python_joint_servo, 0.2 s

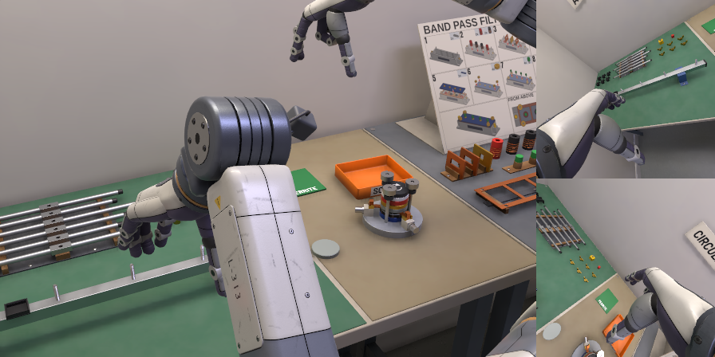R joints 106 14 -74 77 -112 95 -121, 625 -7 312, 0 0 -100, 100 0 0, 96, tips 15 -12 123, 24 105 124, 6 106 125, -11 40 78, -21 39 81. L joints 21 78 18 116 80 -97 21, 438 446 241, 0 0 -100, -100 0 0, 96, tips 15 12 123, 21 -106 124, 4 -106 125, -13 -107 122, -28 -104 102. Torso joints 633. Base. Camera -7 771 665, 61 -62 -50, -72 -70 -1
right.servo_j([1.858, 0.238, -1.295, 1.336, -1.955, 1.661, -2.110])
right.gripper.move(0.096)
right.move_thumb(0.015, -0.012, 0.123)
right.move_index(0.024, 0.105, 0.124)
right.move_middle(0.006, 0.106, 0.125)
right.move_ring(-0.011, 0.040, 0.078)
right.move_little(-0.021, 0.039, 0.081)
left.servo_j([0.375, 1.358, 0.309, 2.016, 1.399, -1.687, 0.374])
left.gripper.move(0.096)
left.move_thumb(0.015, 0.012, 0.123)
left.move_index(0.021, -0.106, 0.124)
left.move_middle(0.004, -0.106, 0.125)
left.move_ring(-0.013, -0.107, 0.122)
left.move_little(-0.028, -0.104, 0.102)
torso.move(0.633)
base.move(0.000, 0.000, 0.000)

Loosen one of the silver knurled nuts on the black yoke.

right.move_index(0.023, 0.106, 0.124)
right.move_ring(-0.011, 0.040, 0.070)
right.move_little(-0.021, 0.039, 0.061)
